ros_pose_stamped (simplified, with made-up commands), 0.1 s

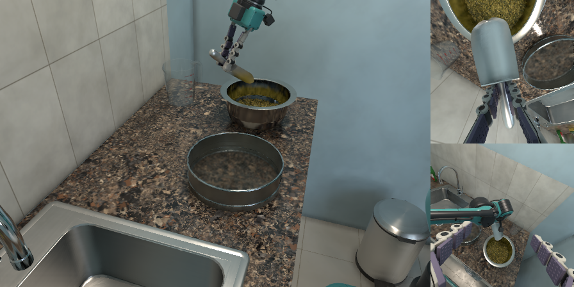R 446 -264 577, 81 28 -51, 38 -92 9, 116. L 707 -156 251, 33 21 -92, -82 55 -17, 16. Camera 462 721 599, 24 -79 -57, -95 -30 1
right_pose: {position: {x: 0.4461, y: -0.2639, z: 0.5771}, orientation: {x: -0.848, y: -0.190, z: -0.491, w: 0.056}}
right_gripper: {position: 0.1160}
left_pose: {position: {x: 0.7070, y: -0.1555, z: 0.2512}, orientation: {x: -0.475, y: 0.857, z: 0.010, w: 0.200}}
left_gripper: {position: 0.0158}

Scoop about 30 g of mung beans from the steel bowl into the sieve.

right_pose: {position: {x: 0.4461, y: -0.2636, z: 0.5772}, orientation: {x: -0.848, y: -0.190, z: -0.492, w: 0.056}}
left_pose: {position: {x: 0.6889, y: -0.2000, z: 0.2564}, orientation: {x: -0.403, y: 0.877, z: 0.033, w: 0.258}}
left_gripper: {position: 0.0000}
